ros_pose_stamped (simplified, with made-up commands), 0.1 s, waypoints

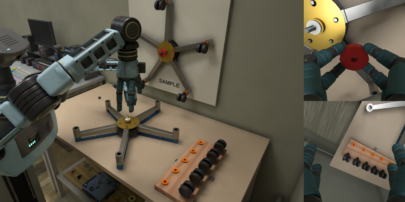R 474 35 398, 0 0 -100, 0 100 0, 112, tips 19 -66 131, 19 66 131, -19 66 131, -19 -66 131. L 355 471 147, 1 2 -100, -42 91 1, 27, tips 19 21 131, 19 -22 131, -19 -22 131, -19 22 131. Base. Camera 639 -575 715, -13 88 -46, 99 15 -1
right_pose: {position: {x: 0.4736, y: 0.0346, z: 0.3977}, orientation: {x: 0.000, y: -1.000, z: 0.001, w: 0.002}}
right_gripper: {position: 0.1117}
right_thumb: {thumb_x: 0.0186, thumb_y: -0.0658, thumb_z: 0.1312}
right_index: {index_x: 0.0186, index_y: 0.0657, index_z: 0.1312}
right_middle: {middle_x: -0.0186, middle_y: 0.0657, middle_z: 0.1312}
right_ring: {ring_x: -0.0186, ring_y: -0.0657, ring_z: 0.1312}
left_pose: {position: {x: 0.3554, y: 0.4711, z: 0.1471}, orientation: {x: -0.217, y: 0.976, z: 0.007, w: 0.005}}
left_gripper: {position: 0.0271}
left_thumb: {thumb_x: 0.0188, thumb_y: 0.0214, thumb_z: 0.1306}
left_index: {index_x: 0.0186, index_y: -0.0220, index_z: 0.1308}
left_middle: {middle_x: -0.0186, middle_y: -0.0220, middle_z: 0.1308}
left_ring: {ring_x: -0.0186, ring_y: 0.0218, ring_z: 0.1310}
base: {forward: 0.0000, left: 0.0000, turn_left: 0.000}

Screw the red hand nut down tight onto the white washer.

right_pose: {position: {x: 0.4746, y: 0.0349, z: 0.3981}, orientation: {x: 0.000, y: -1.000, z: 0.000, w: 0.001}}
left_pose: {position: {x: 0.3567, y: 0.3841, z: 0.1415}, orientation: {x: -0.251, y: 0.968, z: 0.004, w: 0.001}}
left_gripper: {position: 0.0127}
left_thumb: {thumb_x: 0.0185, thumb_y: 0.0138, thumb_z: 0.1284}
left_index: {index_x: 0.0186, index_y: -0.0098, index_z: 0.1272}
left_middle: {middle_x: -0.0186, middle_y: -0.0103, middle_z: 0.1269}
left_ring: {ring_x: -0.0186, ring_y: 0.0093, ring_z: 0.1275}
base: {forward: 0.0001, left: -0.0001, turn_left: 0.000}
